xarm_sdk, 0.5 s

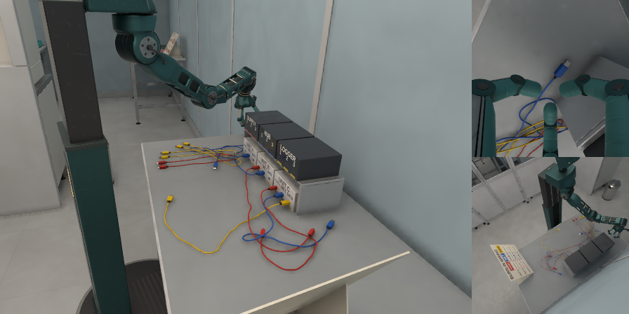R 615 160 80, 7 -29 -95, -10 -95 29, 26, tips 0 -22 137, 19 11 136, -18 11 136. Base. Camera -208 -1034 596, 48 76 -42, 85 -52 3
arm.set_servo_cartesian([614.9, 159.8, 79.6, 163.3, -5.2, -4.2])
arm.set_gripper_position(151)
arm.move_thumb(0.0, -21.5, 136.6)
arm.move_index(18.6, 10.7, 136.3)
arm.move_middle(-18.5, 10.7, 136.3)
base.move(0.0, 0.0, 0.0)

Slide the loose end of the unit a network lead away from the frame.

arm.set_servo_cartesian([620.7, 158.2, 70.7, 166.0, -2.2, -9.4])
arm.set_gripper_position(153)
arm.move_thumb(0.0, -21.5, 136.1)
arm.move_index(18.9, 10.8, 136.5)
arm.move_middle(-18.8, 10.7, 136.5)
